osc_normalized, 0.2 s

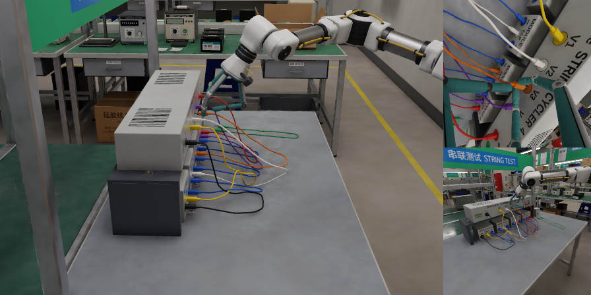R 845 -237 972, 55 0 -83, 83 -1 55, 12, tips 0 -16 168, 10 2 196, -10 2 196. Base. Camera 736 1152 1460, 4 -92 -40, -100 -4 0

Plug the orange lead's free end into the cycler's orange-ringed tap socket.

[0.000, 0.000, 0.000, 0.000, 0.000, 0.000, 1.00, 0.000, 0.000, 0.000, 0.000, 0.000, 0.000, 0.000, 0.000, 0.000, 0.000, 0.000, 0.000]
